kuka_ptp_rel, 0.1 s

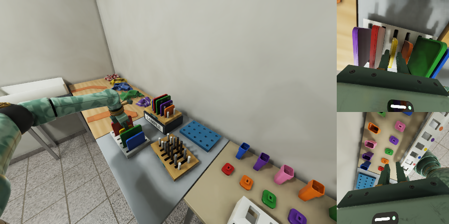R joints 137 60 -109 111 -110 118 -93, 450 -304 284, 0 -1 -100, -98 -21 0, 18. L joints 97 66 -97 85 115 -85 18, 542 438 83, 12 -6 -99, -44 -90 0, 21. Torso joints 260. Base. Head 21 35. Camera 181 32 532, 76 30 -57, 36 -93 0

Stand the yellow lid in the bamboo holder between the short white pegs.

L: PTP_REL {A1 -0.08, A2 -0.18, A3 -0.04, A4 -0.21, A5 -0.06, A6 0.09, A7 0.41}
L: GRIP(0.0)
